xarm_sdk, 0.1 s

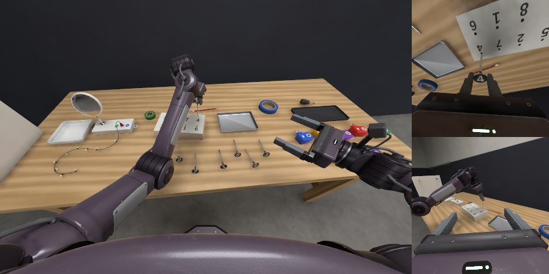R 407 -246 265, 67 74 -7, 74 -67 5, 110. L 687 42 162, 35 -17 -92, 42 91 -1, 31. Camera 131 -2 569, 63 0 -78, 0 -100 0
right.set_servo_cartesian([406.8, -245.9, 265.2, 145.4, -85.1, 82.3])
right.set_gripper_position(850)
left.set_servo_cartesian([686.6, 41.7, 161.5, -179.6, 22.6, 155.0])
left.set_gripper_position(238)

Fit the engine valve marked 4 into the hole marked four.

right.set_servo_cartesian([406.6, -245.9, 265.3, 144.7, -85.1, 83.0])
left.set_servo_cartesian([687.0, 41.6, 155.7, -179.4, 22.0, 155.1])
left.set_gripper_position(0)
